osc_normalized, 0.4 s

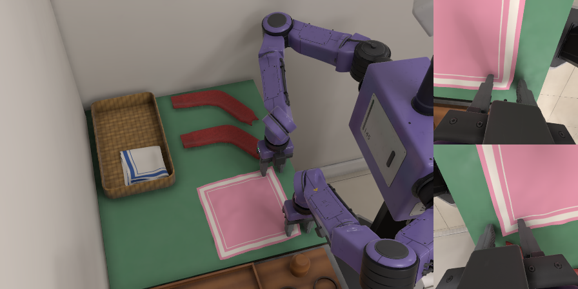R 359 -125 794, 1 0 -100, 100 7 0, 43. L 341 83 793, 2 1 -100, -100 -1 -2, 44. Base. Camera 688 678 1976, -12 -61 -78, -98 19 1

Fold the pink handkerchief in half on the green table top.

[0.011, -0.002, -0.017, 0.000, 0.000, 0.000, 0.08, 0.007, -0.003, -0.007, 0.000, 0.000, 0.000, 0.07, 0.000, 0.000, 0.000]
